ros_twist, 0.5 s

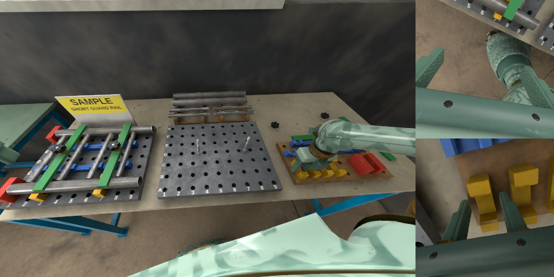R 295 -441 23, 1 0 -100, -19 -98 0, 42. L 348 332 327, 0 -1 -100, 0 -100 1, 110. Base. Head -15 51. Camera 141 -20 524, 61 -16 -77, -26 -97 0

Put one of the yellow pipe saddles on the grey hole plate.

right_twist: {linear: {x: -0.001, y: 0.000, z: -0.013}, angular: {x: 0.00, y: 0.00, z: 0.00}}
right_gripper: {position: 0.002}
left_twist: {linear: {x: 0.000, y: 0.000, z: 0.000}, angular: {x: 0.00, y: 0.00, z: 0.00}}
left_gripper: {position: 0.110}
cmd_vel: {linear: {x: 0.000, y: 0.000}, angular: {z: 0.000}}
head: {pan: 0.00, tilt: 0.00}
